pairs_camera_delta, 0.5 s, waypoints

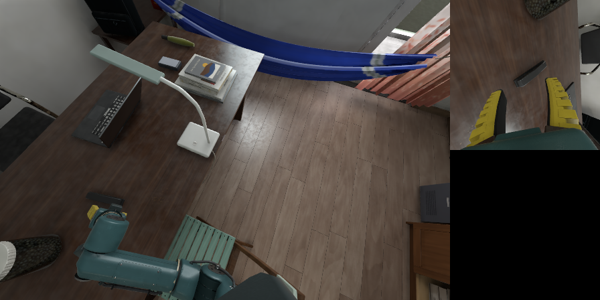R -433 234 556, -61 13 78, -73 -47 -50, 72. Base. Camera 1489, 0 -36 -93

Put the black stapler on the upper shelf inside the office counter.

position x=-9 y=-16 z=+22 rotation rx=-35.3 ry=+2.2 rz=+40.8 grip=-1 | base forward=+0 left=+0 turn_left=+0.0
